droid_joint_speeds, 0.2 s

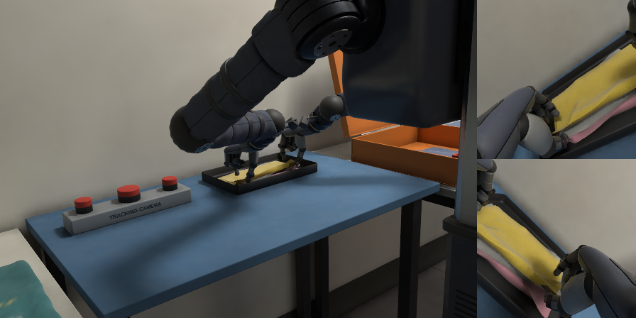R joints 51 42 -79 94 13 -46 64, 610 -167 44, 23 1 -97, 95 21 23, 20, tips 15 23 124, 15 71 125, 6 44 74, -10 40 66, -21 39 59. L joints 52 19 -83 89 4 -73 86, 589 28 40, 22 1 -98, -97 -9 -22, 20, tips 15 -23 125, 15 -71 125, 6 -44 75, -10 -40 66, -21 -39 60. Torso joints 752. Base. Camera -484 748 441, 80 -53 -26, -56 -82 -6

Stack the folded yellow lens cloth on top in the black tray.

[0.02, 0.12, 0.04, 0.26, 0.02, -0.15, 0.00, 0.79, 0.000, 0.000, 0.000, 0.000, 0.000, 0.000, 0.000, 0.000, 0.000, 0.000, 0.000, 0.000, 0.000, 0.000, 0.000, 0.01, 0.08, 0.03, 0.27, -0.02, -0.19, -0.01, 0.79, 0.000, 0.000, 0.000, 0.000, 0.000, 0.000, 0.000, 0.000, 0.000, 0.000, 0.000, 0.000, 0.000, 0.000, 0.000, 0.000, 0.000, 0.000, 0.00]
